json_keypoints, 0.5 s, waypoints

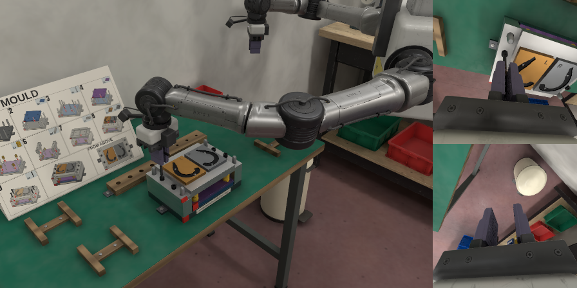R 522 -213 187, 0 1 -100, 27 -96 -1, 28. L 646 508 152, 2 -1 -100, -43 -90 0, 6. Base. Camera 312 1278 754, 19 -80 -56, -97 -24 1
{"right": {"points": [522.3, -213.4, 306.9, 515.8, -189.6, 187.0, 529.0, -235.6, 186.7]}, "left": {"points": [643.7, 509.2, 272.3, 640.3, 496.7, 152.3, 651.3, 519.8, 152.3]}, "base": [0.0, 0.0, 0.000]}

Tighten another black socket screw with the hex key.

{"right": {"points": [522.5, -213.3, 306.7, 516.0, -189.5, 186.8, 529.1, -235.5, 186.5]}, "left": {"points": [643.9, 509.1, 272.1, 634.1, 506.8, 152.1, 654.1, 507.2, 152.1]}}
